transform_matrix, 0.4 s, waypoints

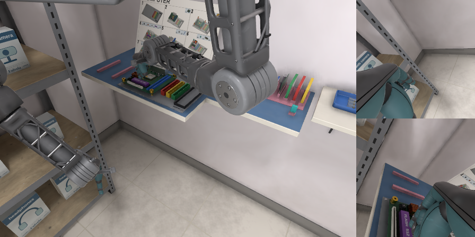R 386 3 930, 19 15 -97, 75 61 24, 0, tips 21 44 80, 18 46 124, 6 43 74, -10 40 67. L 75 111 632, -1 0 -100, -88 -48 1, 96, tips 15 12 123, 21 -106 124, 4 -106 125, -13 -107 122. Camera -371 -267 1364, 76 11 -64, 15 -99 0
right matrix: -0.633 0.751 0.187 0.386 0.774 0.614 0.154 0.003 0.001 0.242 -0.970 0.930; gripper: 0.000; thumb: 0.021 0.044 0.080; index: 0.018 0.046 0.124; middle: 0.006 0.043 0.074; ring: -0.010 0.040 0.067
left matrix: 0.479 -0.878 -0.008 0.075 -0.878 -0.479 0.002 0.111 -0.005 0.007 -1.000 0.632; gripper: 0.096; thumb: 0.015 0.012 0.123; index: 0.021 -0.106 0.124; middle: 0.004 -0.106 0.125; ring: -0.013 -0.107 0.122

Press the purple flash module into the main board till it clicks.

right matrix: -0.633 0.751 0.187 0.379 0.774 0.614 0.154 0.004 0.001 0.242 -0.970 0.905; index: 0.017 0.048 0.125; middle: 0.006 0.043 0.075
